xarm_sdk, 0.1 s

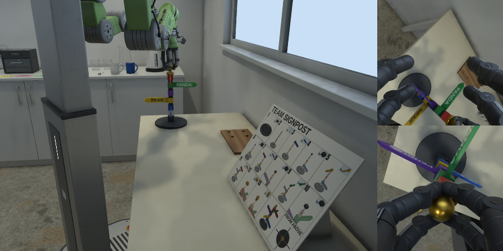R 435 161 299, 0 0 -100, -8 -100 0, 0, tips 19 -4 146, 18 7 146, -18 7 146, -18 -5 146. L 582 350 409, 37 -46 -81, 24 -79 56, 55, tips 18 36 146, 18 -36 146, -18 -36 147, -18 36 146. Base. Camera -398 -1081 538, 57 75 -34, 79 -61 0
right.set_servo_cartesian([435.5, 160.5, 298.9, 180.0, -0.1, -4.7])
right.set_gripper_position(0)
right.move_thumb(18.9, -3.6, 146.0)
right.move_index(18.4, 7.5, 146.2)
right.move_middle(-18.4, 6.6, 145.5)
right.move_ring(-18.4, -4.7, 145.6)
left.set_servo_cartesian([581.9, 350.5, 409.1, 145.1, -10.1, 24.2])
left.set_gripper_position(374)
left.move_thumb(18.5, 35.5, 146.2)
left.move_index(18.4, -35.9, 146.4)
left.move_middle(-18.4, -35.7, 146.6)
left.move_ring(-18.4, 35.5, 146.5)
base.move(0.0, 0.0, 0.0)

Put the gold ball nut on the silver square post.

right.set_servo_cartesian([435.4, 159.9, 299.2, 180.0, 0.0, -24.6])
right.move_thumb(18.3, 4.6, 142.0)
right.move_index(18.4, -4.7, 140.9)
right.move_middle(-18.4, -4.6, 140.1)
right.move_ring(-18.4, 6.3, 140.0)
left.set_servo_cartesian([581.9, 350.6, 409.0, 145.1, -10.1, 24.2])
left.set_gripper_position(376)
left.move_thumb(18.4, 35.5, 146.2)
left.move_index(18.4, -35.6, 146.4)
left.move_middle(-18.4, -35.6, 146.6)
left.move_ring(-18.4, 35.3, 146.5)
base.move(0.0, -0.2, 0.0)
